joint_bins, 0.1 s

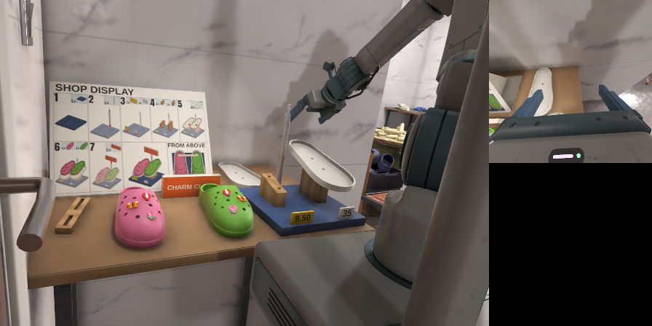R joints 55 34 45 110 41 -2 109, 672 -145 1022, 76 7 -65, 9 -100 -1, 110. Torso joints 525. Camera -249 420 1159, 89 -36 -27, -35 -93 11

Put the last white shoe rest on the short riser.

99 129 99 116 132 137 136 255 128
